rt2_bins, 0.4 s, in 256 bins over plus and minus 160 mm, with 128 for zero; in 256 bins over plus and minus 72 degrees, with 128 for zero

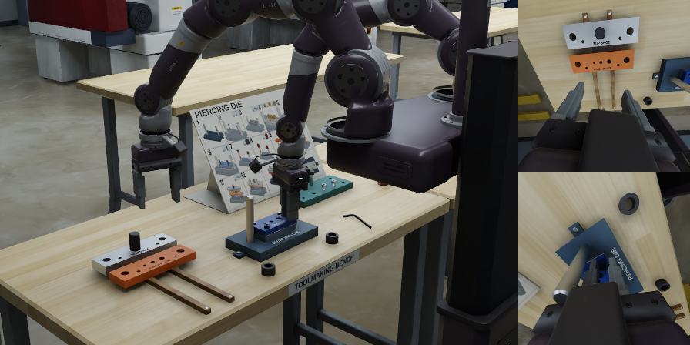R 377 14 69, 0 -1 -100, -93 37 0, 20. L 452 359 186, 0 1 -100, -28 -96 -1, 70. Base. Camera -681 1221 736, 66 -68 -33, -72 -69 0

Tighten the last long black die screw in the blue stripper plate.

0 128 128 128 128 128 217 199 128 128 128 128 128 128 65 128 128 128
